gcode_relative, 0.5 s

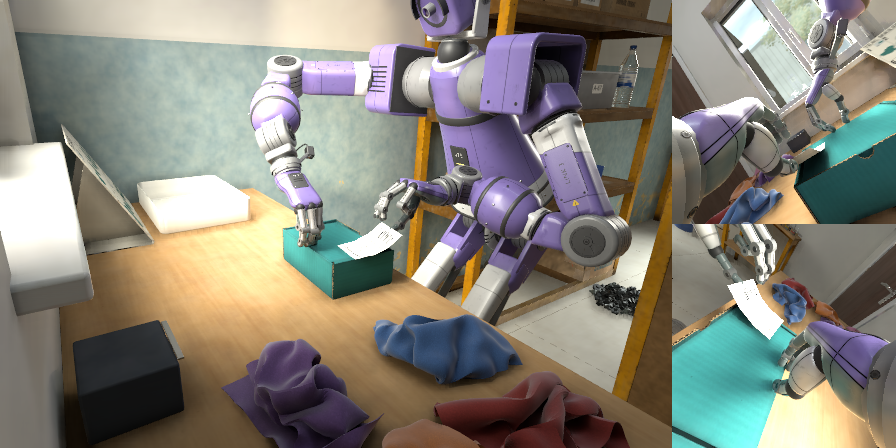R 465 -14 832, 0 0 -100, -2 100 0, 22, tips 15 28 124, 21 65 125, 4 65 125, -12 66 122. L 330 82 874, 74 6 -67, -67 -1 -74, 35, tips 15 -21 125, 24 -71 125, 6 -71 125, -10 -40 66. Base. Camera 870 729 1155, -51 -80 -33, -85 53 2

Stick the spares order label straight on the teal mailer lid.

T1 G91 G1 X0.0 Y0.0 Z0.0 A0.0 B0.0 C0.0 S22.5
T1 M100 (thumb) 0.1 0.2 1.0
T2 G91 G1 X0.2 Y0.4 Z0.6 A0.0 B-0.4 C0.0 S33.1
T2 M100 (thumb) 0.1 -1.1 0.0
